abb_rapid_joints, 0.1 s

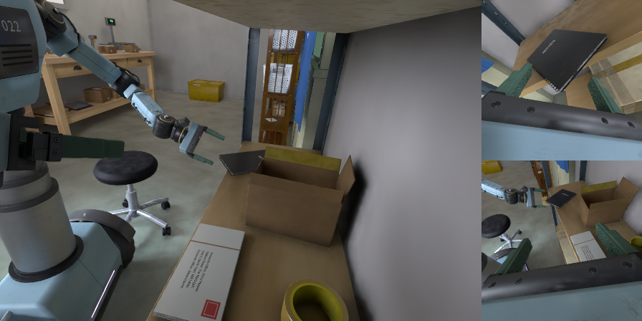R joints -3 44 28 119 -76 81 -52, 380 -317 912, 45 80 -39, 89 -44 12, 110. L joints 29 47 -68 98 -33 -38 -132, 535 226 669, 92 -16 -35, -36 -65 -67, 96. Torso joints 158. Camera 560 -609 1041, 8 89 -44, 100 -6 6
T_ROB_R: MoveAbsJ [-3.1,44.0,27.9,118.8,-75.6,80.6,-51.8], vmax, fine, tool0;
T_ROB_R: g_MoveTo 110.0;
T_ROB_L: MoveAbsJ [29.5,47.0,-67.5,98.0,-32.8,-37.8,-131.8], vmax, fine, tool0;
T_ROB_L: g_MoveTo 96.0;
Set_torso [158.1];

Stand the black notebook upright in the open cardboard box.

T_ROB_L: MoveAbsJ [26.1,47.4,-65.5,95.5,-46.0,-33.0,-128.9], vmax, fine, tool0;
